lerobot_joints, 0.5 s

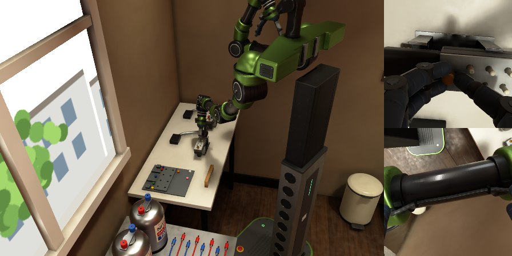R joints -5 79 126 -4 114 2, 276 -198 1626, 0 0 -100, 100 0 0, 126, tips 0 -75 146, 12 74 147, -12 74 147. L joints -26 37 43 -23 -111 -38, 580 24 954, 1 -2 -100, -48 88 -3, 4, tips 0 15 144, 12 -6 146, -12 -8 146. Torso joints 815. Base. Camera -663 1274 2261, 60 -56 -58, -71 -70 -5
{"right_j1.pos": -5.2, "right_j2.pos": 79.3, "right_j3.pos": 126.3, "right_j4.pos": -3.7, "right_j5.pos": 114.5, "right_j6.pos": 2.5, "right_grip.pos": 100, "right_thumb_x.pos": 0.0, "right_thumb_y.pos": -74.8, "right_thumb_z.pos": 145.6, "right_index_x.pos": 11.5, "right_index_y.pos": 73.6, "right_index_z.pos": 146.7, "right_middle_x.pos": -11.5, "right_middle_y.pos": 73.6, "right_middle_z.pos": 146.7, "left_j1.pos": -25.6, "left_j2.pos": 36.9, "left_j3.pos": 42.6, "left_j4.pos": -22.9, "left_j5.pos": -110.6, "left_j6.pos": -38.0, "left_grip.pos": 3, "left_thumb_x.pos": 0.0, "left_thumb_y.pos": 14.5, "left_thumb_z.pos": 144.4, "left_index_x.pos": 11.5, "left_index_y.pos": -5.7, "left_index_z.pos": 145.6, "left_middle_x.pos": -11.5, "left_middle_y.pos": -7.5, "left_middle_z.pos": 146.4, "t1.pos": 815.2, "forward.pos": 0.0, "left.pos": 0.0, "turn_left.pos": 0.0}

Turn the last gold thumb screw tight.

{"right_j1.pos": -5.2, "right_j2.pos": 79.2, "right_j3.pos": 126.2, "right_j4.pos": -3.7, "right_j5.pos": 114.6, "right_j6.pos": 2.4, "right_grip.pos": 100, "right_thumb_x.pos": 0.0, "right_thumb_y.pos": -74.8, "right_thumb_z.pos": 145.6, "right_index_x.pos": 11.5, "right_index_y.pos": 73.6, "right_index_z.pos": 146.8, "right_middle_x.pos": -11.5, "right_middle_y.pos": 73.6, "right_middle_z.pos": 146.8, "left_j1.pos": -28.7, "left_j2.pos": 24.2, "left_j3.pos": 63.7, "left_j4.pos": -38.6, "left_j5.pos": -87.8, "left_j6.pos": -89.5, "left_grip.pos": 0, "left_thumb_x.pos": 0.0, "left_thumb_y.pos": 6.9, "left_thumb_z.pos": 142.0, "left_index_x.pos": 11.5, "left_index_y.pos": -0.4, "left_index_z.pos": 143.2, "left_middle_x.pos": -11.5, "left_middle_y.pos": 0.0, "left_middle_z.pos": 143.0, "t1.pos": 815.2, "forward.pos": 0.1, "left.pos": 0.1, "turn_left.pos": 0.0}
